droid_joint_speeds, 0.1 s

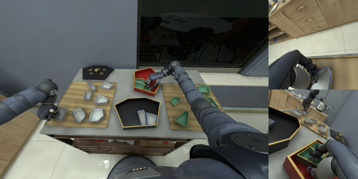R joints 40 33 -16 62 89 -93 -70, 564 -266 834, -10 31 -94, 25 93 28, 14, tips 15 32 124, 24 61 125, 6 61 125, -10 40 64, -22 40 58. L joints 70 52 -84 93 61 -105 146, 512 361 829, 3 -13 -99, 26 -96 14, 0, tips 15 -39 124, 24 -52 125, 7 -53 125, -9 -40 61, -21 -40 55. Torso joints 662. Base. Head -16 49. Camera 125 -21 1371, 63 -18 -75, -27 -96 0

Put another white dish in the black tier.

[0.00, 0.00, 0.00, 0.00, 0.00, 0.00, 0.00, 0.86, 0.000, 0.000, 0.000, 0.000, 0.000, 0.000, 0.000, 0.000, 0.000, 0.000, 0.000, 0.012, 0.000, 0.000, 0.000, 0.00, 0.00, 0.00, 0.00, 0.00, 0.00, 0.00, 1.00, 0.000, 0.000, 0.000, 0.000, 0.000, 0.000, 0.000, 0.000, 0.000, 0.001, 0.000, -0.019, 0.000, 0.000, 0.000, 0.000, 0.000, 0.000, 0.00, 0.00, 0.00]
